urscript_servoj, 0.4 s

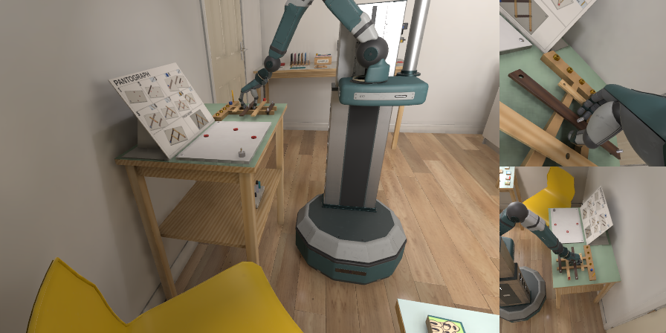R joints 101 33 120 -14 -6, -36 -527 830, -8 -5 -100, -12 -99 6, 34, tips 15 22 124, 21 72 126, 4 72 126. Torso joints 581. Base. Camera 1255 -175 1174, -86 -25 -46, -24 97 -7
servoj([1.7714, 0.5711, 2.0980, -0.2391, -0.1051])
rq_move(164)
set_thumb([0.015, 0.022, 0.124])
set_index([0.021, 0.072, 0.126])
set_middle([0.004, 0.072, 0.126])
set_torso([0.581])
set_base([0.000, 0.000, 0.0000])

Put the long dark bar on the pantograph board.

servoj([1.7711, 0.5728, 2.0977, -0.2417, -0.1050])
rq_move(193)
set_thumb([0.014, 0.030, 0.125])
set_index([0.022, 0.067, 0.126])
set_middle([0.004, 0.067, 0.126])
set_base([0.000, 0.000, -0.0003])
